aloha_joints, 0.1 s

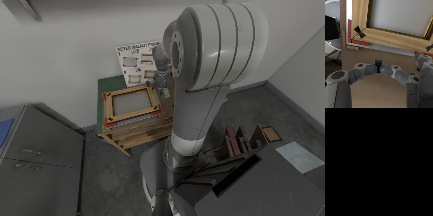R joints 23 2 5 124 -17 63 -31, 449 -123 103, 1 -1 -100, 100 -7 1, 5, tips 0 -16 158, 30 97 176, 0 12 160, -30 97 175. Torso joints 624. Base. Head -29 56. Camera 17 122 663, 48 -28 -83, -49 -87 0
[0.394, 0.027, 0.085, 2.157, -0.304, 1.101, -0.537, 0.03, 0.000, -0.016, 0.158, 0.030, 0.097, 0.176, 0.000, 0.012, 0.160, -0.030, 0.097, 0.175, 0.624, 0.000, 0.000, 0.000, -0.511, 0.971]

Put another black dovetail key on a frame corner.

[0.354, -0.052, 0.126, 2.248, -0.288, 1.096, -0.785, 0.00, 0.000, -0.013, 0.156, 0.030, 0.094, 0.177, 0.000, 0.007, 0.157, -0.030, 0.094, 0.177, 0.624, 0.000, 0.000, 0.000, -0.510, 0.969]
